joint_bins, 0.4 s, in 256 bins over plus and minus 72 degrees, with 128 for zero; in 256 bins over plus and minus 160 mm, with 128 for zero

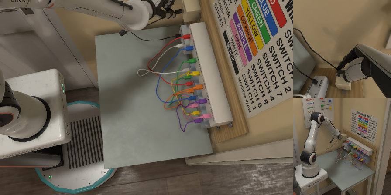R joints -20 23 115 -41 -30 -10, 696 302 238, 71 0 -70, 14 98 14, 0, tips 25 57 177, 32 75 179, 9 62 93, -14 58 84, -30 58 76. Torso joints 556. Camera 451 -270 920, 7 32 -95, 97 -24 -1

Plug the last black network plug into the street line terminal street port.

128 129 126 126 128 130 0 128 128 128 128 128 128 128 130 126 128 129 126 128 129 126 128
